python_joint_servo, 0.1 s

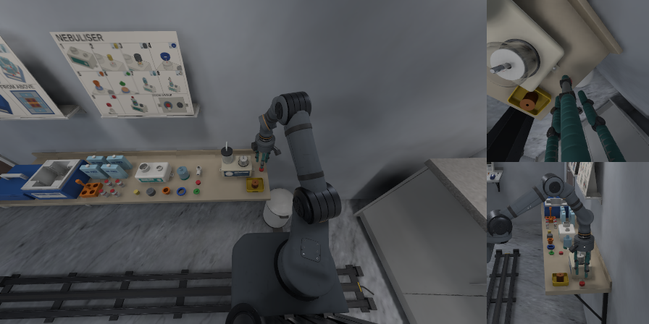R joints 19 -32 50 95 -10 40 -82, 602 40 79, 0 0 -100, 99 -10 -1, 46. Torso joints 813. Camera 15 166 840, 61 -2 -79, -3 -100 0
arm.servo_j([0.332, -0.558, 0.880, 1.658, -0.177, 0.706, -1.429])
arm.gripper.move(0.046)
torso.move(0.813)

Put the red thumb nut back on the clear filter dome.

arm.servo_j([0.351, -0.579, 0.938, 1.675, -0.153, 0.609, -1.485])
